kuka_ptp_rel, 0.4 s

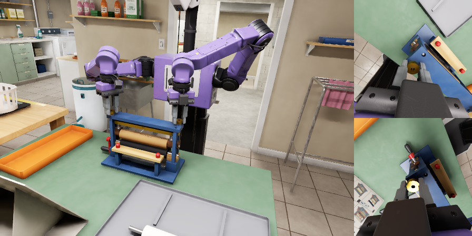R joints 86 39 113 96 -36 -142 -138, 512 -160 239, 0 0 -100, -94 35 0, 27. L joints 148 23 40 106 -18 -78 106, 460 121 238, 0 0 -100, 59 -80 0, 27. Torso joints 725. Base. Camera 1192 385 586, -86 -32 -40, -37 93 6

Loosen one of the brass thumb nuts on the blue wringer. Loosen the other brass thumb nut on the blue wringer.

R: PTP_REL {A1 4.52, A2 1.50, A3 -5.79, A4 0.21, A5 -1.58, A6 6.81, A7 16.45}
R: GRIP(39.0)
L: PTP_REL {A1 -3.93, A2 4.40, A3 5.10, A4 -0.09, A5 -4.28, A6 -4.19, A7 -17.20}
L: GRIP(39.0)
